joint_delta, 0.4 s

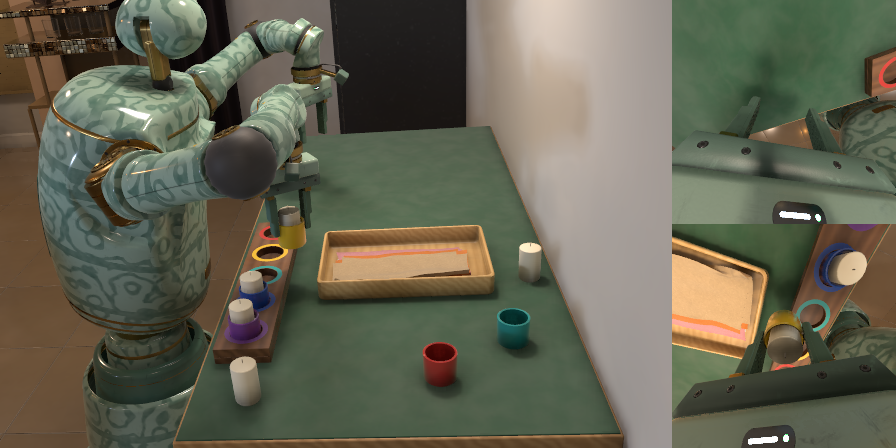R joints 131 43 -98 137 -101 101 -58, 364 -147 925, -1 0 -100, -88 -47 1, 49. L joints 135 66 -97 134 152 -118 71, 388 257 958, -1 -1 -100, -60 -80 1, 64. Torso joints 180. Base. Camera 507 -1266 1467, -5 90 -44, 100 2 -8

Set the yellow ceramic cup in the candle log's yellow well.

R457377535519488466669494 L500500500500500500500500 B500500500
